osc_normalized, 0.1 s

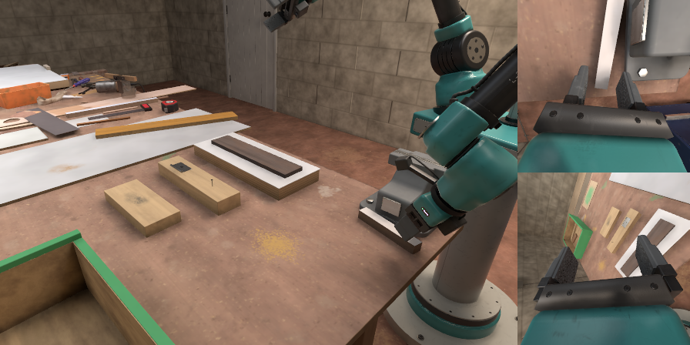R 644 -369 426, 90 -1 -45, -31 -73 -61, 94. L 626 188 55, 4 -49 -87, -100 -6 -1, 47. Camera 1158 551 471, -40 -79 -46, -89 46 -1

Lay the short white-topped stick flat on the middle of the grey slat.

[0.000, 0.000, 0.000, 0.000, 0.000, 0.000, -1.00, -0.004, -0.006, -0.059, 0.000, 0.000, 0.000, 0.01]
